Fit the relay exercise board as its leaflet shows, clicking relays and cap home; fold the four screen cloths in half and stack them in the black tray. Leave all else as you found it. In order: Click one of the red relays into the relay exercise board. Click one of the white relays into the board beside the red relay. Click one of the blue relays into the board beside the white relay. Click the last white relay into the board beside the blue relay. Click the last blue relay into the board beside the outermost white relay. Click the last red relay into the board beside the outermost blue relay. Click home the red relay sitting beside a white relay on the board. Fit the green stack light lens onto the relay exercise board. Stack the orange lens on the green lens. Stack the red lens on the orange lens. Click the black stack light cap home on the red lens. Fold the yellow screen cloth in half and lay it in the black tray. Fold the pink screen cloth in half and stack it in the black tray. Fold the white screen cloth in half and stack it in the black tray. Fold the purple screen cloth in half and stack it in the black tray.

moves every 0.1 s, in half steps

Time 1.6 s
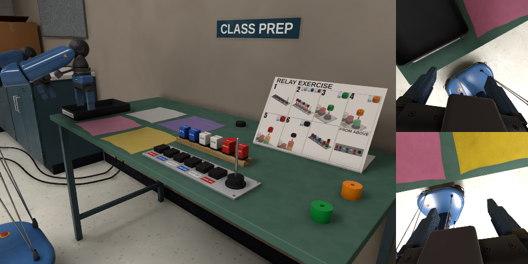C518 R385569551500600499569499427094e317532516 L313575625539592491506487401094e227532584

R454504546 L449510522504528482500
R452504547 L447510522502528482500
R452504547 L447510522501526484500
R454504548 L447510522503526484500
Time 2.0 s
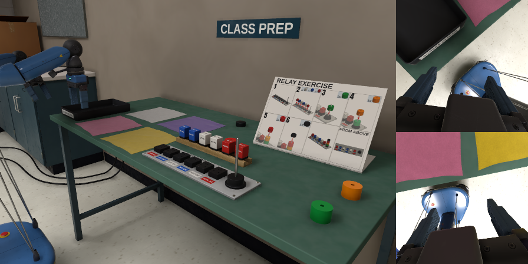C518 R374570562500600499569499427094e314533515 L301577630548586483484489402094e225531576

R454504548 L447510520503528484500
R454504548 L447510520503528484500
R454504548 L447508522503526484500
R454504548 L445508522501526484500
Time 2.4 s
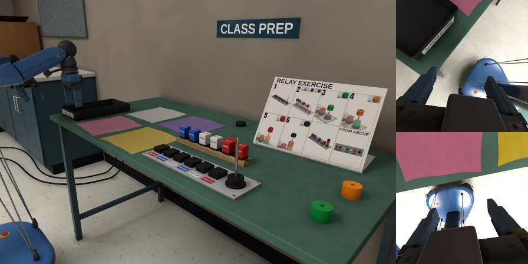C518 R364571572500600499569499427094e313533515 L289579634555580474463495407094e230531574

R453502550 L445510522501528484500
R459502543 L453508519503524486500
R469502533 L465506513502518490500
R482502519 L478504508501512496500
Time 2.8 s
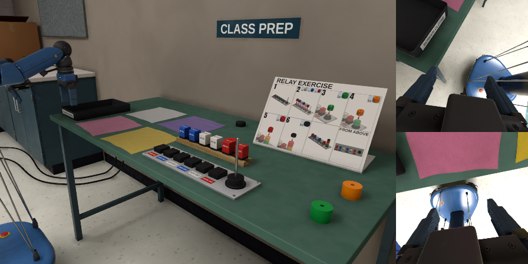C518 R356571581500600499569499427094e313533516 L280581638558574466449500414094e234532578

R493500507
hold
L500500498500500500500
hold
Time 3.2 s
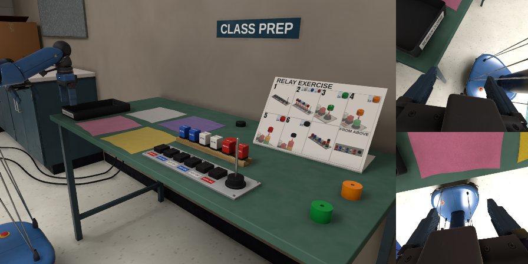C518 R356571581500600500569500427094e313533516 L279581638557574465447500415094e235532580

hold
B500498500
B502494500
B504489500
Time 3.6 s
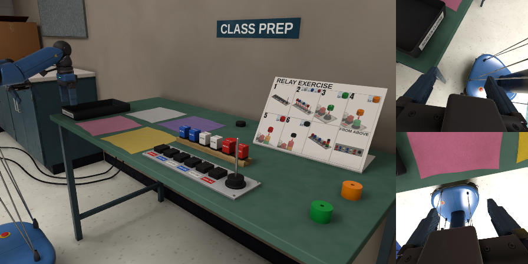C518 R356571580500600500569500427094e314533516 L280581637557574465447500415094e236532579

B505483500
B506476500
B508471500
B510466500
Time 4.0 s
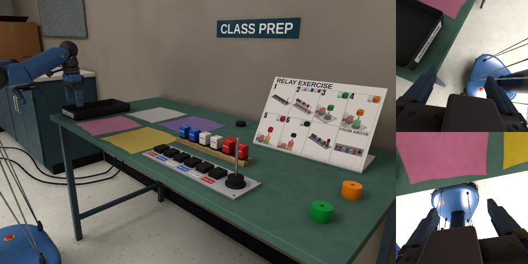C518 R367571574500600500569500427094e323533511 L290581631557574465448500415094e245532574

L502498498 B511461501
B512456501
B513452500
B514448500
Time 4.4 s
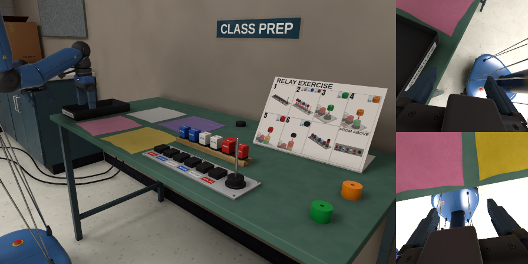C518 R384571564500600500569500427094e340533501 L308581621557574465448500415094e261532563

B516444501
B517441501
B517438500
B518435500
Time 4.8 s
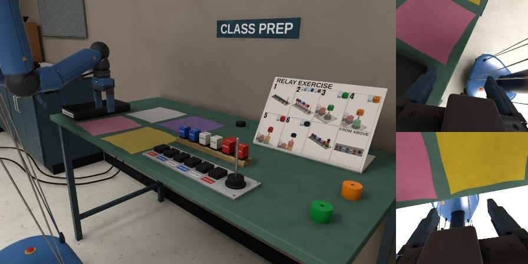C518 R408571550500600500569500427094e363533487 L332581606557574465448500415094e284532550

B519433500
B519432501
B519431501
B519430500
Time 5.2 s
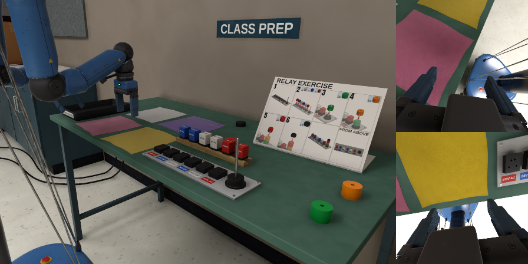C518 R435571534500600500569500428094e390533471 L359581590557574465448500415094e311532534

B519430500
B519431501
B520432501
B519433500
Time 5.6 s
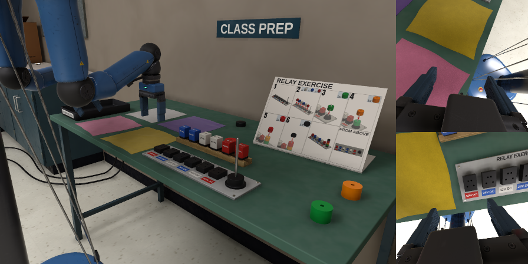C518 R463571517500600500569500428094e417533455 L386581574557574465448500415094e339532517

B518435500
B517437501
B517440501
B516443500
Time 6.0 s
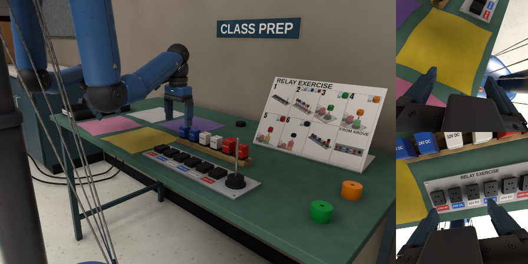C518 R487571503500600500569500428094e442533440 L410581559557574465448500414094e363532502

B515447500
B514451501
B513455501
B511460500
